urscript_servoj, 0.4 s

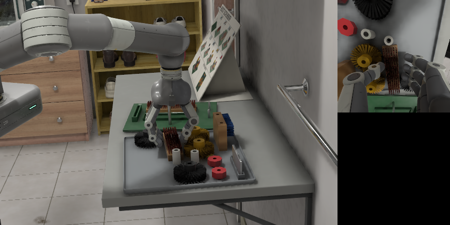R joints 27 69 77 104 -96 90 -155, 542 215 61, -5 -2 -100, -94 -34 5, 47, tips 0 -36 176, 30 34 178, 0 34 178, -30 34 178. Torso joints 720. Camera 1124 -1166 690, -37 86 -35, 93 37 -5
servoj([0.4671, 1.2006, 1.3499, 1.8137, -1.6742, 1.5684, -2.7062])
rq_move(176)
set_thumb([0.000, -0.036, 0.176])
set_index([0.030, 0.034, 0.178])
set_middle([0.000, 0.034, 0.178])
set_ring([-0.030, 0.034, 0.178])
set_torso([0.720])

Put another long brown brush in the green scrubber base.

servoj([0.4878, 1.1985, 1.3516, 1.8508, -1.6768, 1.5532, -2.6832])
rq_move(175)
